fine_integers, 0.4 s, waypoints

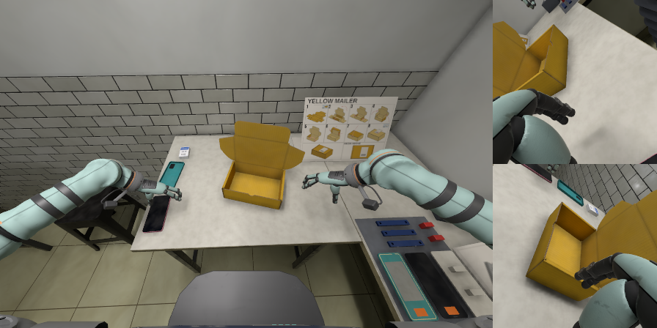R 377 -236 1005, 0 0 -100, 58 82 0, 81, tips 13 -10 103, 18 89 104, 3 89 105. L 392 297 927, -1 0 -100, -23 97 0, 81, tips 12 11 103, 18 -89 104, 3 -90 105. Base. Head 0 46. Camera 94 0 1465, 66 0 -75, 0 -100 0
37728,-23628,100472,-9493,-29928,32,8060,1279,-1043,10325,1807,8937,10415,304,8948,10545,39237,29676,92720,3679,-31121,-18,8060,1248,1081,10313,1774,-8886,10427,318,-8959,10538,0,0,0,2,8014

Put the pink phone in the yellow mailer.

37715,-23618,100479,-9493,-29928,10,8060,1287,-1056,10357,1828,9004,10423,309,8968,10542,38066,34245,88873,1438,-31367,-1,8060,1264,1022,10369,1774,-8781,10429,318,-8858,10538,23,-44,-1,88,7942
